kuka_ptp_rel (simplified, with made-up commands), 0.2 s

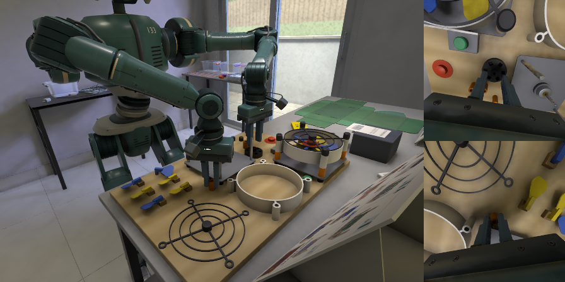R joints 96 4 -121 73 -74 63 114, 498 1 42, 0 0 -100, -76 -65 0, 15. L joints 91 51 -106 107 -94 75 57, 436 225 74, 0 0 -100, 1 -100 0, 30. Torso joints 386. Base. Camera 912 -298 394, -73 54 -42, 61 79 -4

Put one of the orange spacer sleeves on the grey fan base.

R: PTP_REL {A1 1.00, A2 0.37, A3 0.50, A4 0.70, A5 0.43, A6 0.74, A7 0.08}
R: GRIP(0.0)
L: PTP_REL {A1 0.01, A2 0.03, A3 0.00, A4 0.05, A5 -0.02, A6 0.00, A7 0.03}
